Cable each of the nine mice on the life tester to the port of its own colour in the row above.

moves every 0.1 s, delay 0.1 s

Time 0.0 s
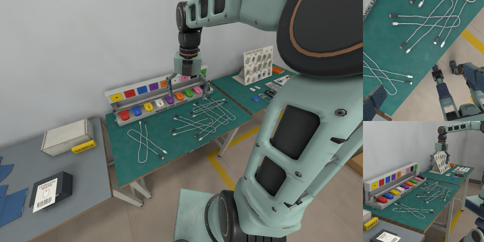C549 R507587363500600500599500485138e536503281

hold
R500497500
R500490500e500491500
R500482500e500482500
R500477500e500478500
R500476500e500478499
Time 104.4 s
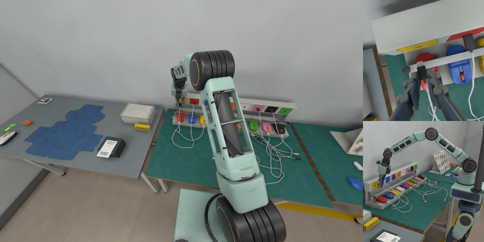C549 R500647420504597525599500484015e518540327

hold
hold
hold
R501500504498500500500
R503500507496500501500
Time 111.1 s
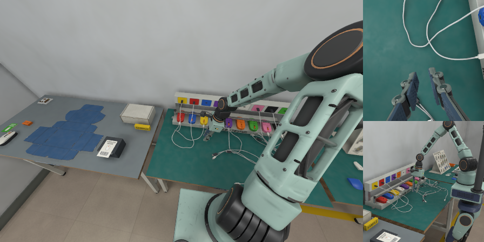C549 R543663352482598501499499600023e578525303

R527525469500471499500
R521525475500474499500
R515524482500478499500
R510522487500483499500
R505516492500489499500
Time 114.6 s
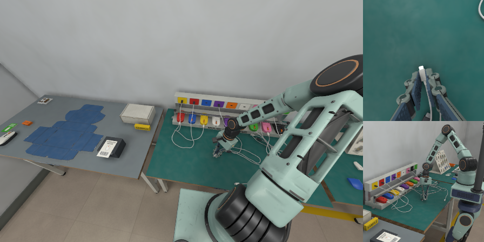C549 R556677339485599492453500588011e588534305

R479487517499528500500
R476495521500532501500
R476496521500532501500
R477497521500532500500
R476497522500533500500
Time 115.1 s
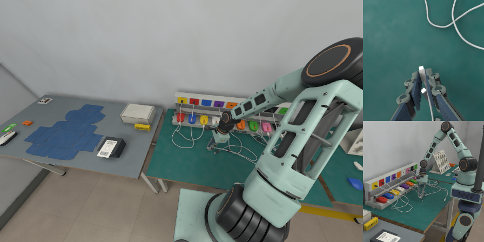C549 R543674350483598502511500599011e576529309

R476497521500533500500
R478497519500532500500
R478497520500533500500
R478496521500533500500
R478497520500532500500
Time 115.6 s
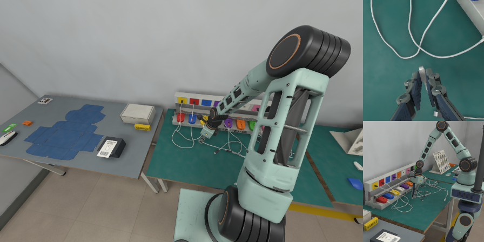C549 R533672360486598511562500579011e556525315

R478497520500532500500
R479497520500532500500
R479497520500533500500
R479498520500533499500
R481499522500531499500
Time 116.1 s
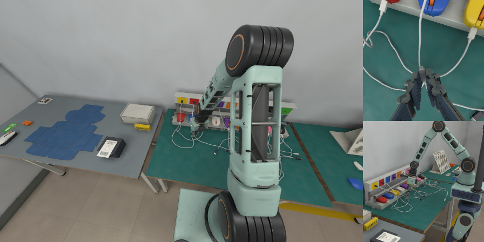C549 R521671371495598517596500528011e532525317

R486502525500528500500
R492505526500523500500
R498508527500517500500
R501510527500513500500
R503509521500509500500
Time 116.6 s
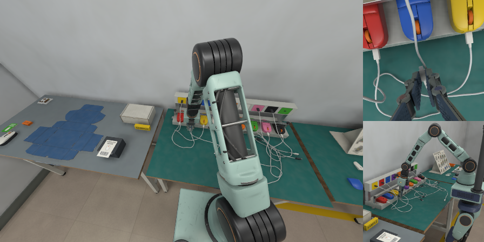C549 R517674386502599517599500488011e518534322

R503506514501505500500
hold
hold
R500500500500500500500
hold
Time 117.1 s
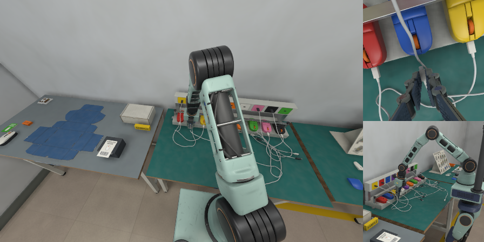C549 R518675389503598517599500484011e517536324

hold
R498495501
R495489501
R488487503
R483490505
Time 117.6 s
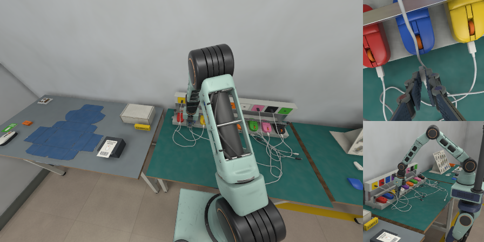C549 R515672390503598517599500484011e516535323

R487502508
R497514508
R508513504
R516506500
R517501498
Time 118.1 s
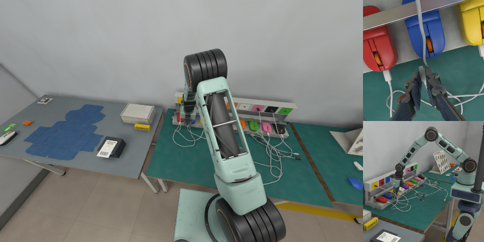C549 R516675393503598517599500484011e516538325

R513501498
R507501498
R502500499
hold
hold
R500495500
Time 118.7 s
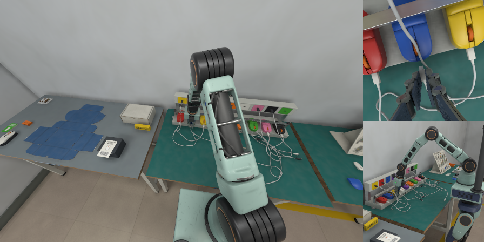C549 R519675392503598517599500484011e518537325

R499489499
R498481499
R497476499
R492477500
R487482502
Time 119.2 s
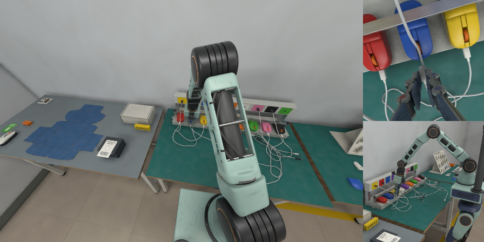C549 R518666392503598517599500484011e518531321

R486497503
R489514503
R495524503
R500525501
R507519499
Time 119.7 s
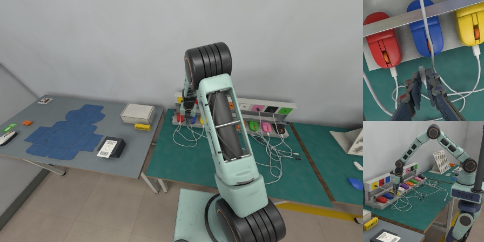C549 R513670393503599517599500484011e515536323

R513512498
R515506498
R513503498
R507501499
hold
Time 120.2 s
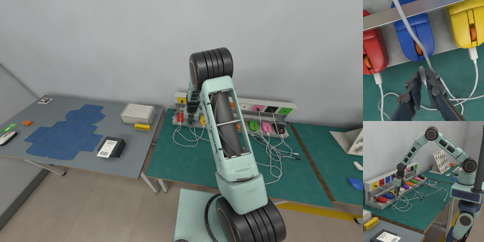C549 R519675392503598517599500484011e519537325

hold
R502499501
R504499503
R503499505
R501500507
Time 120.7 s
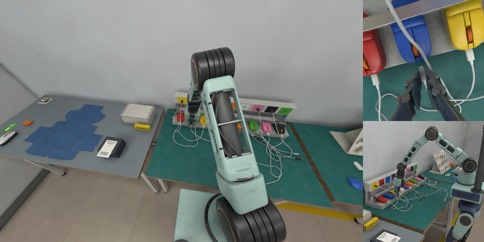C549 R520675393503598517599500484011e519538326

R501500508
R502500508501500500500
R502500510502501500500
R502500513503501500500
R503500515503500499500
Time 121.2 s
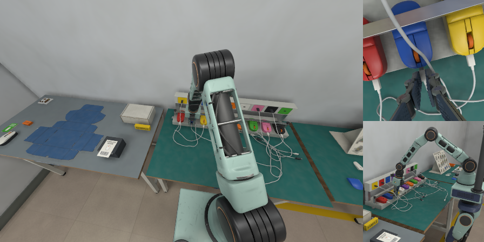C549 R520675396503599517599500483011e520539328

R504500516
R503500514
R503500513
R503500510
R502500506503500500500
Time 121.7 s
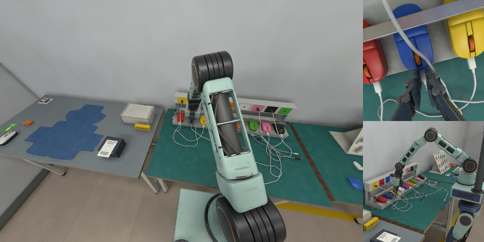C549 R520675397503599516599500484011e520540328

R501500501502500500500
R501500498500501500500
R501500497
hold
hold
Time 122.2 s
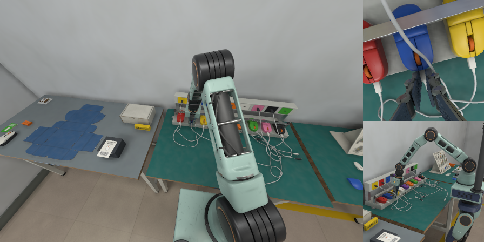C549 R520675396503598518599500484011e520539327

R501500497499500500511
hold
hold
hold
R499496500
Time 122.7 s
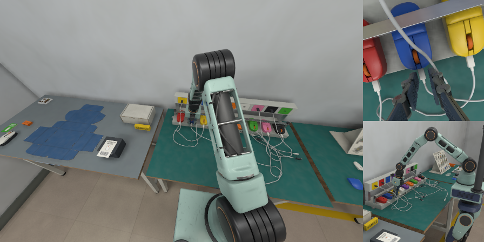C549 R520675395503599517599500484022e520539327

R499490498
R500483494500498500505
R501478490500493500500
R502480484500485500500
R504488478500476500500
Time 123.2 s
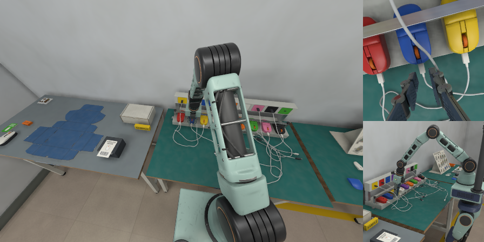C549 R520667392501598517600500491027e523531321

R506494474500469500500
R507496472500467500500
R508497473500466500500
R509498475500467500500
R512500476500467501500
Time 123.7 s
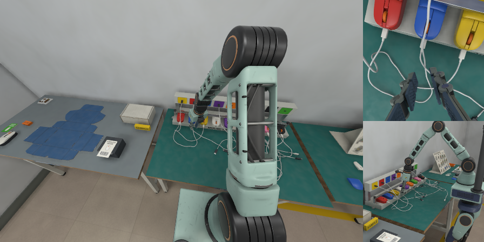C549 R524664378492598516588499548027e541524316

R514501479500467501500
R517503481499467500500
R520505483499467500500
R522505485500467500500
R523505485500467500500
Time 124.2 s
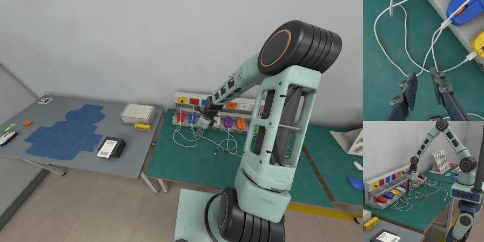C549 R533666367485599508543500590027e561525313

R522505485500467500500
R522505485500467500500
R523505484500466500500
R523505485500467500500
R524506485500467500500
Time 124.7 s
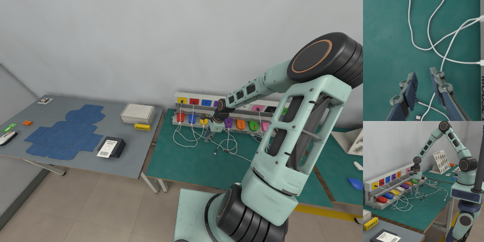C549 R545668358483599497482500598027e576530310

R525506485500467500500
R524507485500467500500
R521510486500468500500
R518514489500468500500
R512519492500471500500
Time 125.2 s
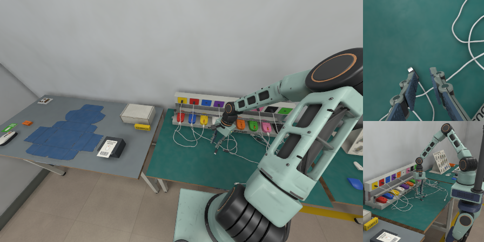C549 R559674350488598487424500565027e587536308

R507519495500477499500
R503516499500485499500
R501509500500492500500
hold
hold
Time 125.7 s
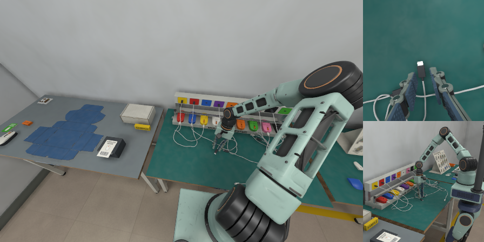C549 R561681348492598484410500544027e589542311

R500500500
hold
R500502500500502500500
R501505499500506500500
R502509499500508500500
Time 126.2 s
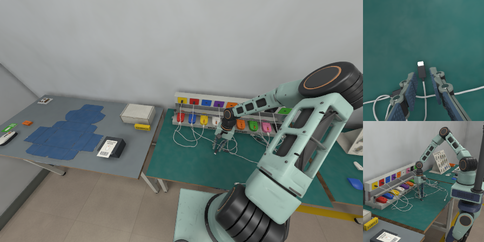C549 R561682348492598484412500547027e589542312

R502512499500508500500
R502513499500506500500
R501513499
R500509500
hold
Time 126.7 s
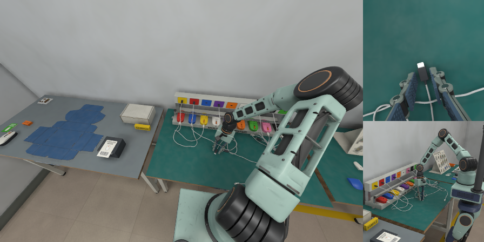C549 R562687348490598485416500555027e589545314

R500505501501500500473
hold
hold
R498504502
hold
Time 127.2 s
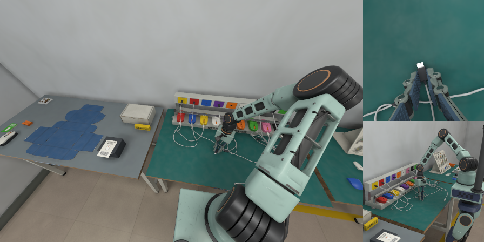C549 R562687348491599485417501555015e589545314

hold
hold
hold
R497498502
R497490502500500501500
R500477501500502500500
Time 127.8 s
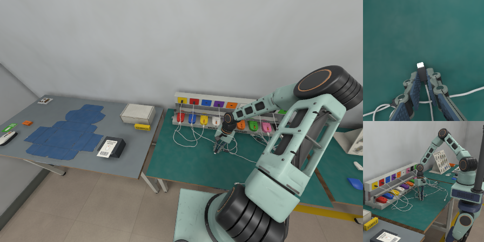C549 R561685348490599486417500555015e589544313

R499467503500506500500
R497468509499515500500
R494474516499525500500
R494479520499530500500
R493481521500532501500
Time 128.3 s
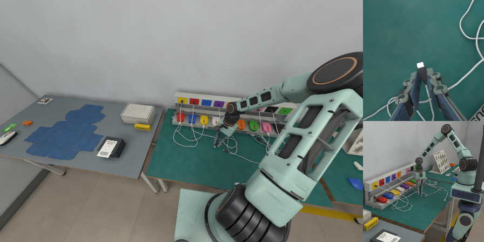C549 R559670354487599489440501580015e585534307

R493482521500532501500
R494482520500532500500
R494482521500532500500
R494482521500531500500
R495482521500532500500
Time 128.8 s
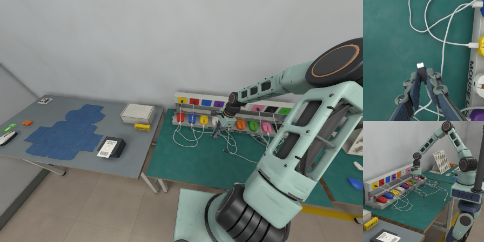C549 R556660366483598499496500600015e578528306

R494483521500532500500
R494484521500532500500
R494485522500531500500
R493486523500532500500
R492488523500532500500
